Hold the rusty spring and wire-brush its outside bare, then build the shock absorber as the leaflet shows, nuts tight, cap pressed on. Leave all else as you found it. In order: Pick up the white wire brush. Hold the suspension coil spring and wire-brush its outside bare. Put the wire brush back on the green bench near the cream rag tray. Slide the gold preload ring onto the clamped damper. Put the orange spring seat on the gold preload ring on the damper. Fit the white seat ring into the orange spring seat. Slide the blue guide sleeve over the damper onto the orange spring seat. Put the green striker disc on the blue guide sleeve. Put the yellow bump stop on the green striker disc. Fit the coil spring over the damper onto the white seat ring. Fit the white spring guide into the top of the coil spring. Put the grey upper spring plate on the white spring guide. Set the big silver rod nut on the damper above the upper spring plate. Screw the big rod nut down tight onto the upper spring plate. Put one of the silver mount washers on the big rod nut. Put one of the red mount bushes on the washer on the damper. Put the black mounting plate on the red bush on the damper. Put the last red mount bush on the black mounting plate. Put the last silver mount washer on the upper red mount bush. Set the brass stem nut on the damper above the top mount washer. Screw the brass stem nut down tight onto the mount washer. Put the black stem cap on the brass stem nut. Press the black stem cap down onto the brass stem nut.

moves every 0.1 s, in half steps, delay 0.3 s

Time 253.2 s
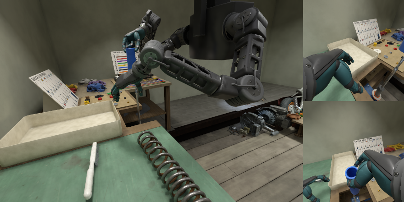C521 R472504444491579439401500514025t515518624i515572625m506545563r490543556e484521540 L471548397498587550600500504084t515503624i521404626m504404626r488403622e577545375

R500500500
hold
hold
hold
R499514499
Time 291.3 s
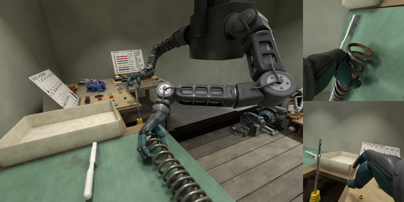C521 R461564479479575437420450467027t515517624i515576625m507544574r490541566e509510600 L495586350523583449591500541044t517487625i521431624m504424626r488433620e595541365

hold
hold
hold
L497494497496500499500
L497494494
Lt497467494m501514495r500505499
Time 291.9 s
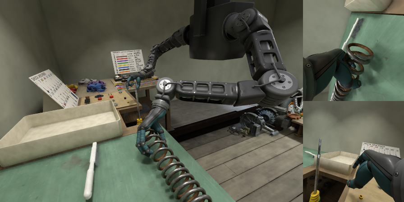C521 R461564479479575437420450467027t515517624i515576625m507544574r490541566e509510600 L494584350522584451591500541044t517487624i521431624m504425626r488434620e595541365

hold
L499494496
hold
L499490499500500500500
L497478500504500501500
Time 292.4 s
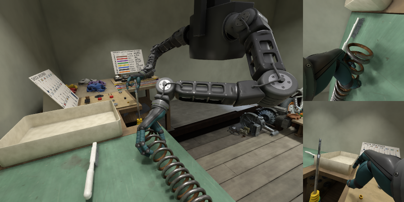C521 R461564479479575437420450467027t515517624i515576625m507544574r490541566e509510600 L494584350522584451591500542045t517488624i521431624m504425625r487434621e595541365

L497460503510500504500t496467493m501515494r501504500
L494440506520500509500e510480482
L493424510527502513500e510476479
L494418508530502513500r501502500e510478482
L494420508530500513500e510484485
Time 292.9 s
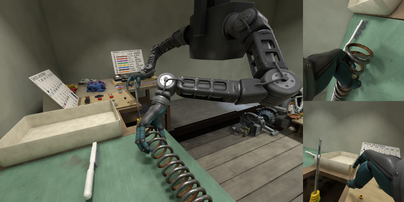C521 R461564479479575437420450467027t515517624i515576625m507544574r490541566e509510600 L494579350520588457591500542044t516488624i521431624m504425625r487434621e596540364

L494422506530500513500e506484486
L496424504530500513500e506486489
L497426503528500512500e507488490
L497432503527500513500e506490492
L496436501528500514500
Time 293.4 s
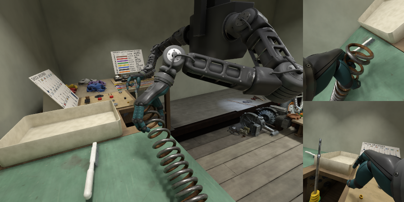C521 R461564479479575437420450467027t515517624i515576625m507544574r490541566e509510600 L492558354505599489591500542044t515488624i521432624m504424625r487432622e599534359

L497438500530500513500
L499442499530500513500
L500448500528502514500
L500454500527502513500
L499458499528500512500
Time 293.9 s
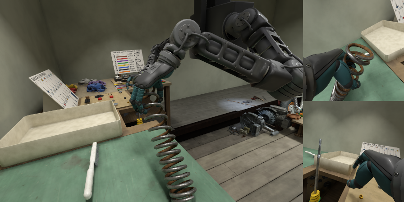C521 R461564479479575437420450467027t515517624i515576625m507544574r490541566e509510600 L492544355493598516591500542044t514488624i521432624m504424626r487432622e600533358

L497460497530500513500i500521493r500505499
L500466494528500514500
L503474489527500513500
L506480483527500513500t502467494i499519495r501504499
L507484479528500514500
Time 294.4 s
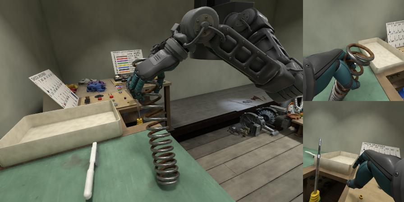C521 R461564479479575437420450467027t515517624i515576625m507544574r490541566e509510600 L491532357479586547591500541043t512487624i522434624m504424625r487432622e601536360

L507486479528500514500
L507486482525500512500t505466494i498517495m501516494
L506482486520500509500
L503474492510500504500t507467494i498515495r500505499
L501470493
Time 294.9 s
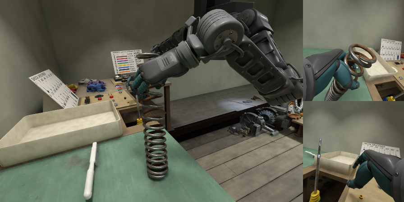C521 R461564479479575437420450467027t515517624i515576625m507544574r490541566e509510600 L493529353469566568591500542042t510487624i522436624m503425625r487432622e601541364

Lt507466493r500503499
L499490496t507466494r501501500
hold
Li500515496r501503499
L499492496496500501500
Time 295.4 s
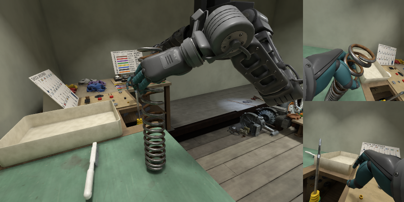C521 R461564479479575437420450467027t515517624i515576625m507544574r490541566e509510600 L493525352467561572591499542042t511488624i520436623m503425625r486433622e600541364

hold
L497484506497502500500t507466493
L496476518499506499500
L490458538499512499500t508466493r500504499
L484444555500518497500
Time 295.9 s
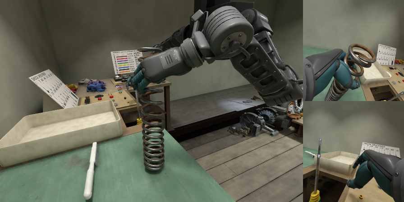C521 R461564479479575437420450467027t515517624i515576625m507544574r490541566e509510600 L493525353467561572591500541042t512488624i521436623m503425625r487433621e600541364

L481434566500522497500
L481432569500524497500
L482432571500522497500t507466493r501502500
L481434572501522499500
L479434573501522499500
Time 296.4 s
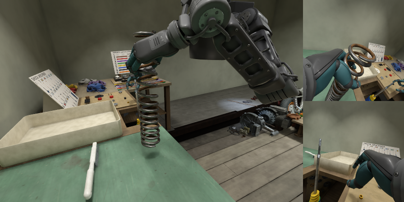C521 R461564479479575437420450467027t515517624i515576625m507544574r490541566e509510600 L490512369481560578597498525042t514488624i521436624m503425625r486434621e591536362

L479434573501522499500
L481434572501522499500
L481434572500522500500
L481436575499520499500
L479436576500520497500
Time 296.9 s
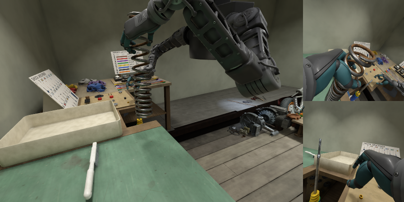C521 R461564479479575437420450467027t515517624i515576625m507544574r490541566e509510600 L486495390499558582600496504042t515488624i521436623m503425625r487434622e575529362

L478438578501520499500
L478440578500520500500t497475494i499509497m502516493r500501500
L481446580499518499500t499481492i499520494m501521496r501505499
L479446585500518500500t504479489i499524492m500513500r501506498
L478466589504518499500t502484492i499522493m500511501
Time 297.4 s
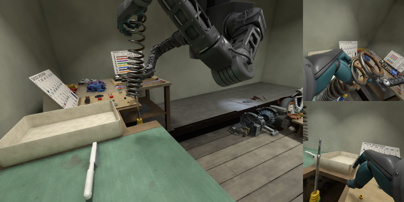C521 R461564479479575437420450467027t515517624i515576625m507544574r490541566e509510600 L481480411516556581599494485006t516463621i520444622m504439620r487435621e557520367

L479472590504518499500t503480490i498523490m500509499r500503499
L487482563501512499500t500508505i500498502m500497505r499501502
Lt500505505m500497505
Lt500502504m500497504r500502502
Lt500497502m500500501r500505500
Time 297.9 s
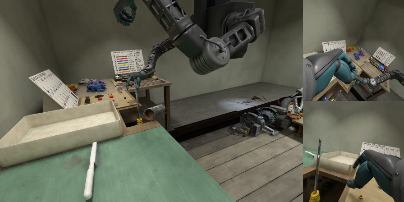C521 R460564479479575437420450467027t515517624i515576625m507544574r490541566e509510600 L477469433529554579595494469000t515460621i521452624m504452622r488441620e543512377

Lt500494500r500506500
Lt501494499i500502499m500501499r500506500
L500500500t503480492i499512496m500506497
Lt505467482i498520490m501510494
R500500500 Lt504469483m501509495
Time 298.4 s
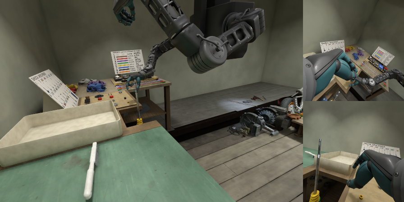C521 R460564479479575437420450467027t515517624i515576625m507544574r490541566e509510600 L477470433529554579595494469000t515460625i521449625m504449625r487447622e543512377

Lt503480490i499514493m500505497
Lt501489495i499508497m498503499
Lt500499499i498502499m498500500
Lt499504501i496497501m499499500
hold
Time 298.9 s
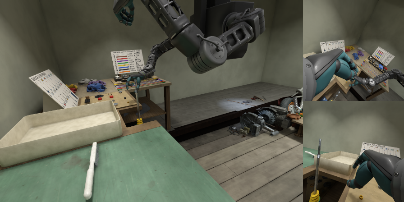C521 R460564479479575437420450467027t515517624i515576625m507544574r490541566e509510600 L477470433529554579595494469000t515453622i526454624m504451625r487449622e543512377

Lt501503500
hold
Lt501502500m500500501
hold
Li501500500
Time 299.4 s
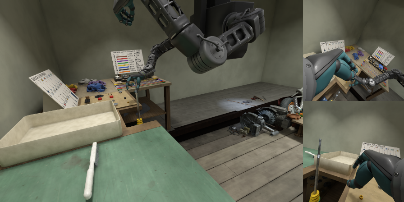C521 R460564479479575437420450467027t515517624i515576625m507544574r490541566e509510600 L477470433529554579595494469000t513456622i522450625m503450625r487449622e543512377

hold
hold
Li499500500m500501499
Li499500500
hold
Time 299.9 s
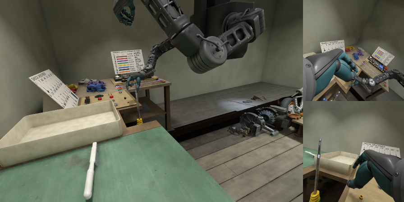C521 R460564479479575437420450467027t515517624i515576625m507544574r490541566e509510600 L477470433529554579595494469000t513457622i523450625m503449626r487449622e543512377

hold
Li500501500
Lm501501500
hold
hold
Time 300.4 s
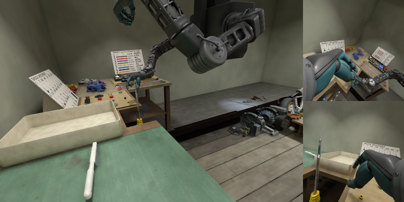C521 R460564479479575437420450467027t515517624i515576625m507544574r490541566e509510600 L477470433529554579595494469000t513457622i522449626m503450625r487449622e543512377

hold
hold
hold
Lt501499500i499501499
hold
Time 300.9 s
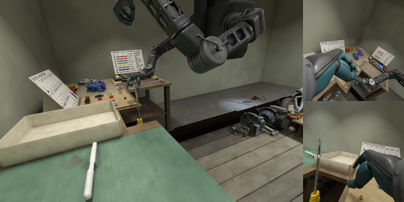C521 R460564479479575437420450467027t515517624i515576625m507544574r490541566e509510600 L477470433529554579595494469000t514458622i522450626m504450625r487449622e543512377

hold
hold
Li500502500m500501499
hold
hold
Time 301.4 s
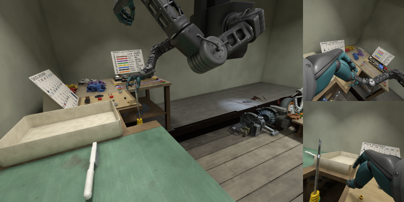C521 R460564479479575437420450467027t515517624i515576625m507544574r490541566e509510600 L477470433529554579595494469000t514457622i522449625m504450625r487449622e543512377

L507504496499498499500t500507503i501494502m500493502r499492502
L519508487496496499500t500529505i502472504m499473505r498470504
L538520474493492496500t500547502i500451500m499453502r499455502
L558530460487488493500t501547497i501452496m500454498r500456498
L576538448485484490500i498469495r502473496
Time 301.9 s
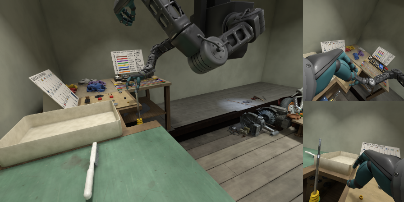C521 R460564479479575437420450467027t515517624i515576625m507544574r490541566e509510600 L478470432528555579595493471009t514466625i523442628m504441628r486439624e545513376

L587544440482482487500t501513497i498486496m501486497r502486496
L590546437482482487500e600508430
L591546439480482488500e608496430
L591546439479484487500e621482432
L591546439478488486500e622476442
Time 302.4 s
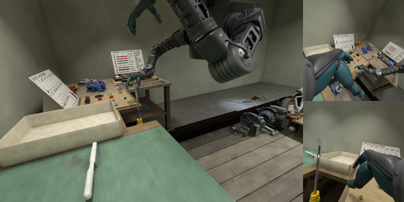C521 R460564479479575437420450467027t515517624i515576625m507544574r490541566e509510600 L498481418522564574597481488096t515512623i521394624m504394626r488394622e564519362

L590544437476492484500e622466453
L588542439473496484500e623454463
L587540440473500484500e618444474
L585538442472504483500e618430483
L581536446471510481500e602430493
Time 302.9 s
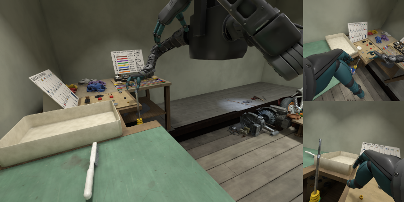C521 R460564479479575437420450467027t515517624i515576625m507544574r490541566e509510600 L523494401523576561595468504096t515512623i521394624m504394626r488393621e598511347

L576532448471514481500
L567534454473514481500
L561536457476514484500
L561540460476516484500e523532512
L563548458476518481500e530532513
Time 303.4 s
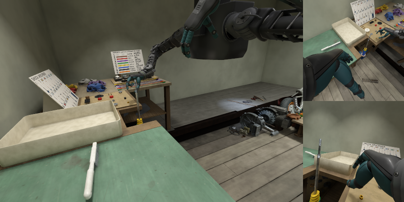C521 R460564478479575437420450467027t515517624i515576625m507544574r490541566e509510600 L545504385540584537589455506096t515512623i521394624m504394626r488393621e623496345

L563550458476518481500e535528516
L556550462479516484500e542518517
L547546468483514486500e545500517
L537538475487512490500e538496516
L526526483490508493500e528498512
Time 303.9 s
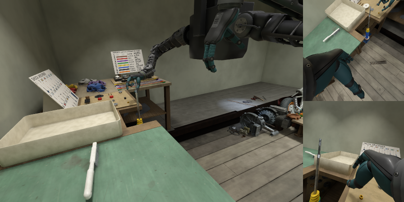C521 R460564479479575437420450467027t515517624i515576625m507544574r490541566e509510600 L562516373556582512582443504096t515512623i521394624m504394626r488393621e632505350

L514516492e513498507
L503506497499502499500
hold
hold
hold
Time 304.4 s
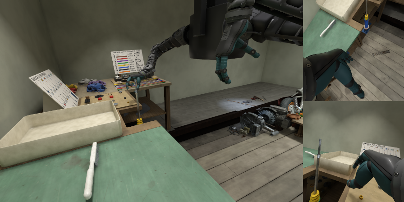C521 R460564479479575437420450467027t515517624i515576625m507544574r490541566e509510600 L568523369561579503579439503096t515512623i521394624m504394626r488393621e638504352

hold
L501500501
L501500504
hold
hold
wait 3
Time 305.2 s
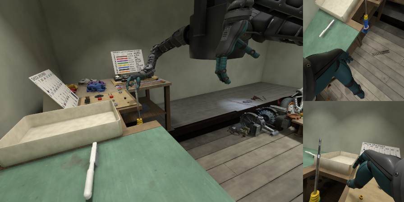C521 R460564479479575437420450467027t515517624i515576625m507544574r490541566e509510600 L568522369561579502579439503096t515512623i521394624m504394626r488393621e638504352

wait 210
B500500499
B499500495
B498500489
B496500482
B495500475
B494500468
B492499462
B491499456
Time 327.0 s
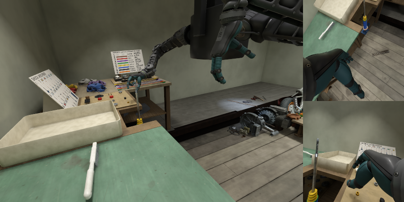C521 R461564484477575438418450471027t515517624i515576625m507544574r490541566e514510603 L565522371561579500579439499096t515512623i521394624m504394626r488393621e635504351

B489499450
B488499444
B487498440
B486496435
B484495431
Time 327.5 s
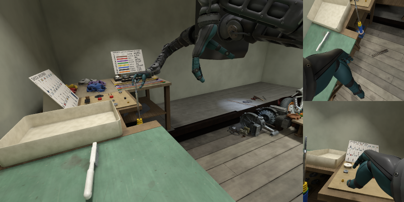C521 R468564510465575444414450486027t515517624i515576625m507544574r490541566e543510618 L549522380560579489577439485096t515512623i521394624m504394626r488393621e613504347

B483495427
B482493424
B481491421
B481490419
B482489417
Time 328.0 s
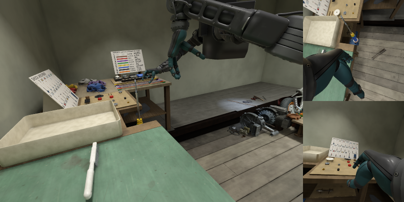C521 R487564547452575455414450509027t515517624i515576625m507544574r490541566e588510631 L531522399555579473571438465096t515512623i521394624m504394626r488393621e584504351

B482487416
B482486415
B483485415
B485484416
B486483418
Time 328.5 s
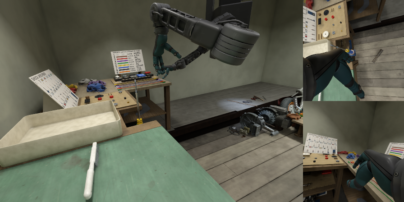C521 R521563585440575472421450535027t515517624i515576625m507544574r490541566e643510634 L517522432544579457556438445096t515512623i521394624m504394626r488393621e553504369

B487483419
B489483421
B491483423
B492484427
B494485431
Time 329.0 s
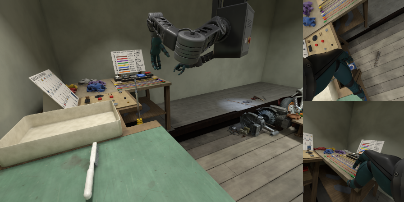C521 R565564614434575492436450558027t515517624i515576625m507544574r490541566e695510623 L513523470529579446536438430096t515512623i521394624m504394626r488393621e528504399

B495486435
B496487439
B497488444
B498489450
B499491455
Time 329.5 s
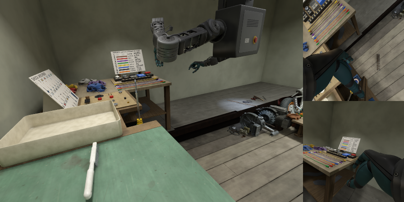C521 R604564630434575509453450573027t515517624i515576625m507544574r490541566e733510605 L517522503514579440517438423096t515512623i521394624m504394626r488393621e513504432

B499492461
L499500499 B499493468
B500495475
B500497481
B500498487
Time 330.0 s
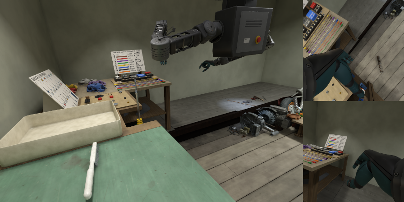C521 R629564635437575519465450579027t515517624i515576625m507544574r490541566e752510590 L523522524504579439505439421096t515512623i521394624m504394626r488393621e508504454

hold
hold
hold
hold
hold
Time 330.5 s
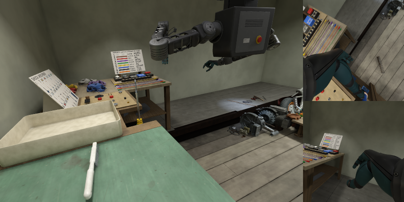C521 R636564636438575522468450581027t515517624i515576625m507544574r490541566e756510586 L525523530502579439502439421096t515512623i521394624m504394626r488393621e507504460

hold
hold
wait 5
L496514501500504497500t500493501i500508501m500505499r500506500
L491532503500510497500e506504486
L482562504500520494500t500494501m500505500r500506500
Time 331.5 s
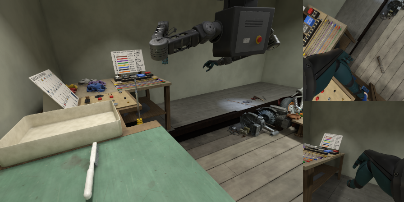C521 R635564636437575522468450581027t515517624i515576625m507544574r490541566e756510586 L525523529502579439502439421096t515512623i521394624m504394626r488393621e507505460

L474588505500528489500t500496501m500501501r500503500
L470606507500534486500t500499500m500503500
L467614507502538487500
L467620507502538487500t500501500
L472622503502540487500t500501500m500501500e497492503
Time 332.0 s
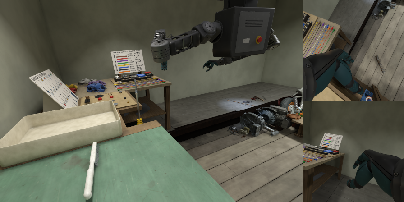C521 R636564636438575522468450581027t515517624i515576625m507544574r490541566e756510586 L520541531496579439480439423088t515504625i521402625m504399625r488400621e510509456

L483622497503540486500e493486507
L494622491502540484500
L509620483502540484500
L520618475503538486500
L536614465502536487500e503522509
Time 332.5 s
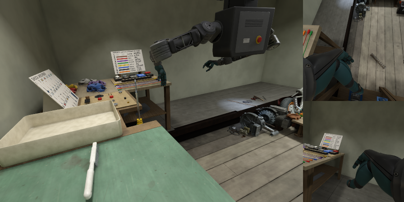C521 R636564636438575522468450581027t515517624i515576625m507544574r490541566e756510586 L514575530485581443446445437088t515505624i521402625m504402625r488400621e509506457

L549608458502536487500
L561600454502534487500
L570594448502530487500
L574588447502528490500
L576584446502528490500
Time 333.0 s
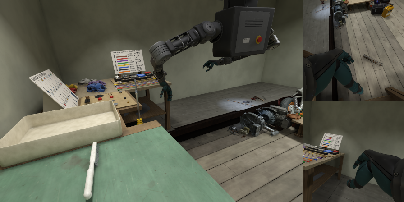C521 R636564636438575522468450581027t515517624i515576625m507544574r490541566e756510586 L524605521477583450421454459088t515505624i521402625m504402625r488400621e510513459

L574584447500528489500
L574584447500528489500
L576584446502526490500
L574586444502526490500
L574586444500528489500
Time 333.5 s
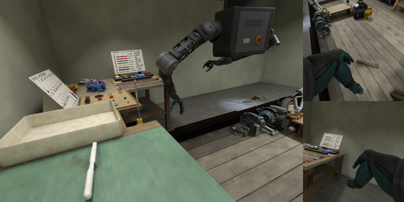C521 R635564636438575522468450581027t515517624i515576625m507544574r490541566e756510586 L544628507473586457409463482088t515505624i521402625m504402625r488400621e519527455

L574584447500528489500
L574584447502528490500
L574584444502528490500
L574584444500528489500
L574582447500526489500e564550511
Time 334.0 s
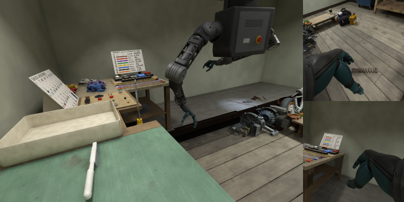C521 R635564636438575522468450581027t515517624i515576625m507544574r490541566e756510586 L564652492472589465404472506088t515505624i521402625m504402625r488400621e532540454

L570576451500524492500
L563568455500522492500
L543550469501518493500
L524530482501510496500
L509514492
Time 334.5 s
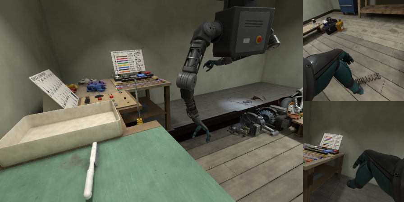C521 R636564636438575522468450581027t515517624i515576625m507544574r490541566e756510586 L583673478473592472406481529088t515505624i521402625m504402625r488400621e548553458

L503504497500502500500
hold
hold
hold
R500504500 L499502499
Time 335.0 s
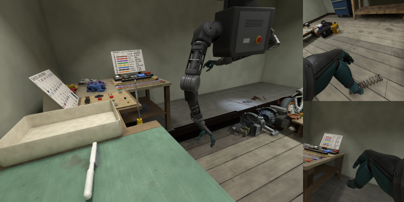C521 R636564636438575522468450581027t515517624i515576625m507544574r490541566e756510586 L587677476473593474408482534088t515505624i521402625m504402625r488400621e551555460

R500510500e500510500 L499510499e501510499
R500518500e500518500 L500518500e501518499
R500524500e500526500 L500524500e499526499
R500530500e500530500 L500530500e499530499
R500538500e500538500 L499536501e500538500
R500542500e500542500 L500542500e501542501
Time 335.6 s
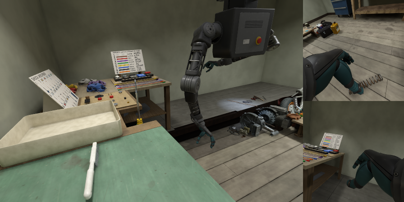C521 R636567636437575522468450581027t515517624i515576625m507544574r490541566e756513586 L587680475473593474408482534088t515505624i521402625m504402625r488400621e552559460

R500548500e499546499 L500550500e503546506
R500550500e499546499 L500550500e503546506
R500546500e500544500 L500546500e503544503
R500542500e500540500 L501540499e501542499
R500544500e500542500 L500542500e500542500
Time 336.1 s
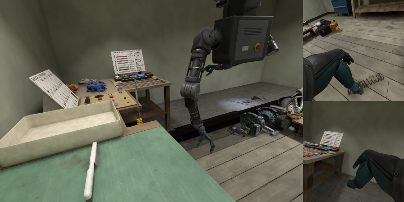C521 R635577636437575522468450581027t515517624i515576625m507544574r490541566e756522586 L586691475473593474408482534088t515505624i521402625m504402625r488400621e552568460

R500542500e500542500 L500542500e500542500
R500538500e500540500 L501540501e499540499
R500538500e500540500 L501540499e499540499
R500544500e500542500 L500542500e500542500
R500542500e500542500 L500540500e500542500
